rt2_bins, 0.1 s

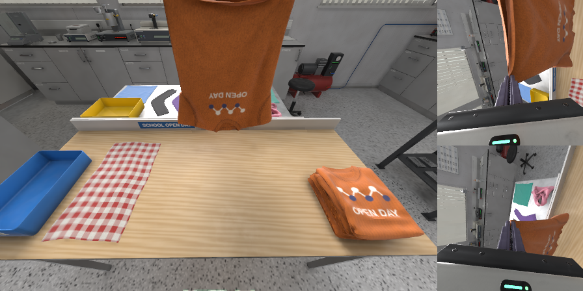R 677 -194 568, 82 0 -57, -57 -1 -82, 3. L 676 120 567, 82 -1 -57, -57 0 -82, 3. Base. Head 0 46. Camera 151 0 551, 70 0 -72, 0 -100 0

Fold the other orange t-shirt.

0 130 129 128 128 128 128 253 129 129 128 128 128 128 255 128 128 128 128 128
